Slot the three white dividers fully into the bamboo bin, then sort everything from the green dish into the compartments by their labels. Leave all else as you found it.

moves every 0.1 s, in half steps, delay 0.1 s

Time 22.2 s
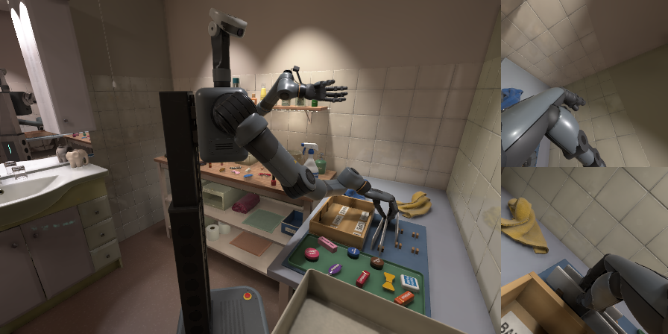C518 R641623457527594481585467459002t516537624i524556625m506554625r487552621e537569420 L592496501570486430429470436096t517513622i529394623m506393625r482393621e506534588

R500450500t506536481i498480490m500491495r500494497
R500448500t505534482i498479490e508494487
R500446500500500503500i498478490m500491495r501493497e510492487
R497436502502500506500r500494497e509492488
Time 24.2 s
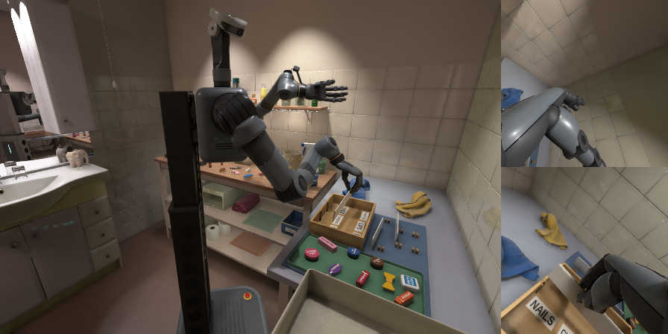C518 R610603480506600496589492455000t517540623i524555625m506553623r487550621e532574421 L592496501570486430429470436096t517513622i529394623m506393625r482393621e506534588

hold
R500506500497500500500
R500510500496498501500
R501512502494498499500
R501512502496498498500
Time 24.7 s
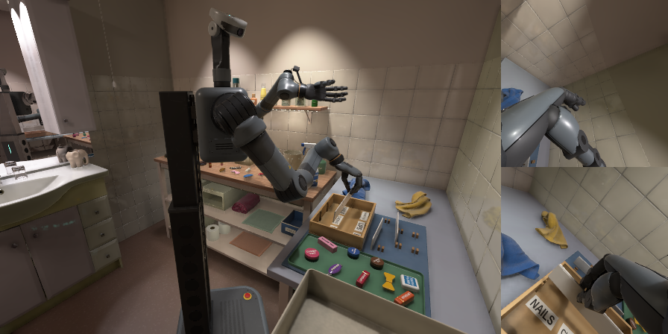C518 R610604480506600493590491456000t517540623i524555625m506553623r487550621e532574421 L592496501570486430429470436096t517513622i529394623m506393625r482393621e506534588

R500512500496498498500
R502512499494498499500
R502512499493498498500
R501512502
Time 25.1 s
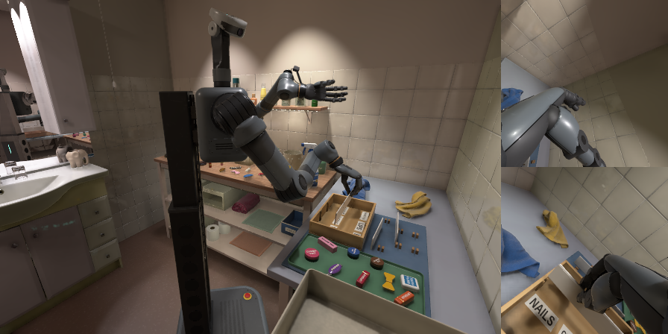C518 R610607480508599489590488458000t517540623i524555625m506553623r487550621e532574422 L592496501570486430429470436096t517513622i529394623m506393625r482393621e506534588

R500514500497500500500
R498512501497498500500
R500510500i498479489m500493496r500496498
R500510500
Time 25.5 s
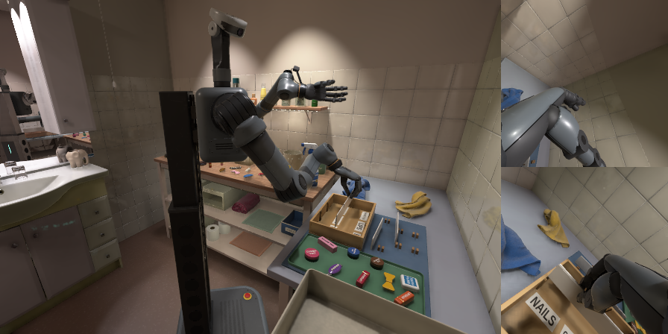C518 R610609480509599488590487459000t517540623i524555625m506553623r487550621e531574422 L592496501570486430429470436096t517513622i529394623m506393625r482393621e506534588

R500510500
R500510500
R499510498
R499512498
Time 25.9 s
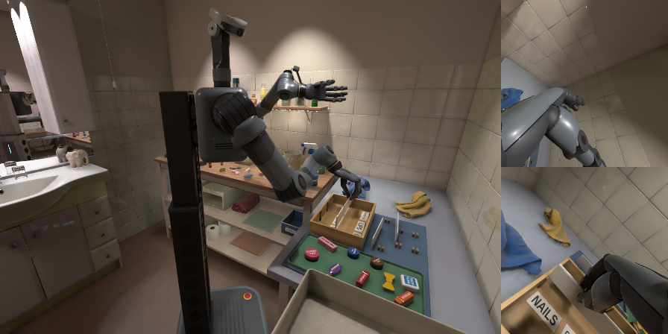C518 R611611480509599488590487459000t517540623i524555624m506553623r487550621e531574422 L592496501570486430429470436096t517513622i529394623m506393625r482393621e506534588

R502514499
R502516499
hold
hold
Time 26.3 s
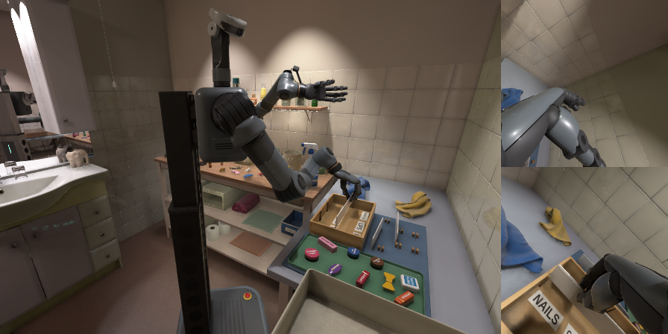C518 R611613480509599488590487459000t517540623i524555624m506553623r487550620e531574422 L592496501570486430429470436096t517513622i529394623m506393625r482393621e506534588

hold
R500500500 B500500500
hold
hold
hold
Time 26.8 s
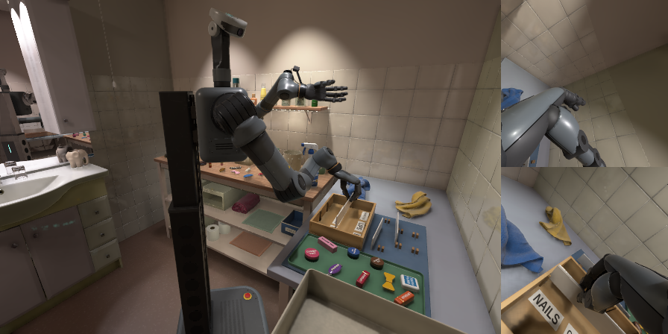C518 R611613480509599487590487459000t517540623i524555624m506553623r487550620e531574422 L592496501570486430429470436096t517513622i529394623m506393625r482393621e506534588

R500500500500500500500
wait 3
Rt504532484i498479490m500493497
Rt502516494i499490496m500497499r500498499
Rt500499500i500501500m500500499r500501500
Rm500501500
Rt500499500i500501500m500502500r500502500
